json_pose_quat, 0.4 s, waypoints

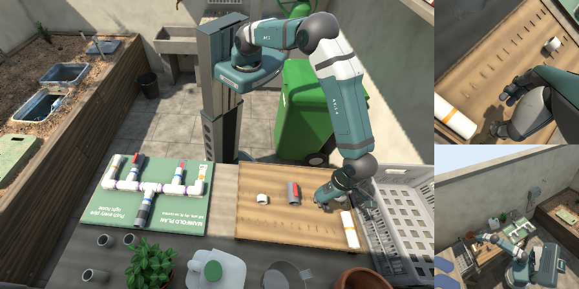R 658 -170 1044, 44 40 -80, -60 -53 -60, 36, tips 15 21 124, 24 72 125, 6 73 125. Base. Camera 584 -638 1732, -46 40 -79, 67 74 -2
{"arm": {"position": [0.658, -0.170, 1.044], "rotation": [0.289, -0.865, 0.391, -0.126], "gripper": 0.036, "thumb": [0.015, 0.021, 0.124], "index": [0.024, 0.072, 0.125], "middle": [0.006, 0.073, 0.125]}, "base": [0.000, 0.000, 0.000]}

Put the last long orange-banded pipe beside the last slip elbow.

{"arm": {"position": [0.716, -0.140, 1.035], "rotation": [0.287, -0.863, 0.393, -0.132], "gripper": 0.037}}
